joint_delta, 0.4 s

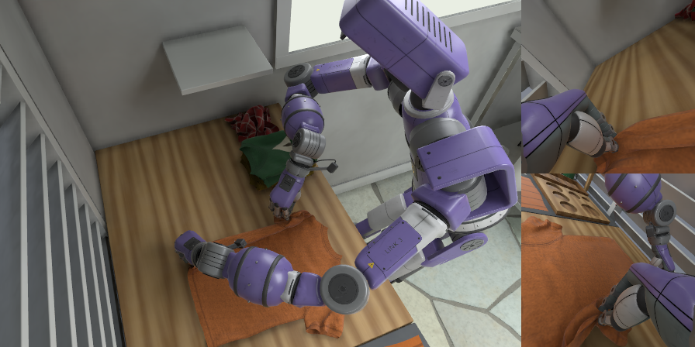R joints 84 31 -82 126 37 -71 45, 386 47 876, 0 0 -100, 66 75 1, 0, tips 16 39 125, 22 52 126, 4 51 127, -13 47 121. L joints 86 35 -69 65 90 -40 -34, 648 136 833, 11 -11 -99, -65 74 -16, 0, tips 16 -39 125, 21 -52 126, 5 -52 126, -13 -47 122. Torso joints 424. Base. Camera 490 650 1823, -3 -62 -78, -100 6 0

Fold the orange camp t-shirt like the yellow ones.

R533448476446587567362500t506546472i496471484m501483490r500500500 L459530540521555528426500t506453471i497530484m500515491r500500500 B500500500
